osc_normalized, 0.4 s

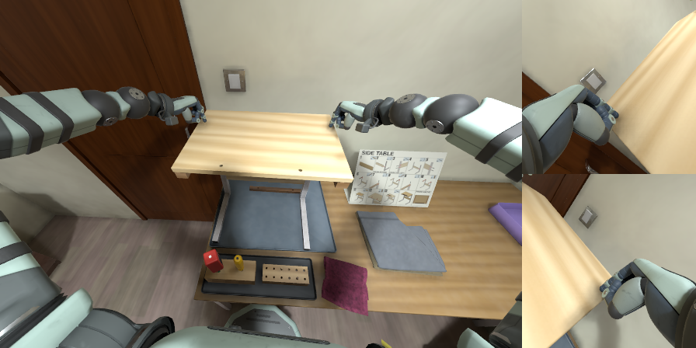R 633 -172 518, 28 33 -90, 84 37 40, 0, tips 18 37 67, 14 42 105, 5 37 62, -8 34 56. L 626 248 517, 31 -33 -89, -85 32 -41, 0, tips 17 -37 68, 14 -41 105, 5 -37 62, -8 -34 55. Base. Head 6 48. Camera 126 8 824, 67 6 -74, 10 -100 0

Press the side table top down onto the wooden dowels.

[-0.003, -0.003, -0.045, 0.000, 0.000, 0.000, 1.00, 0.000, 0.000, 0.000, 0.000, -0.008, -0.002, 0.000, 0.000, 0.000, 0.000, 0.000, 0.000, -0.004, -0.002, -0.047, 0.000, 0.000, 0.000, 1.00, 0.000, 0.000, 0.000, 0.000, 0.000, 0.000, 0.000, 0.000, 0.000, 0.000, 0.000, 0.000, 0.000, 0.000, 0.000, 0.000, 0.000]
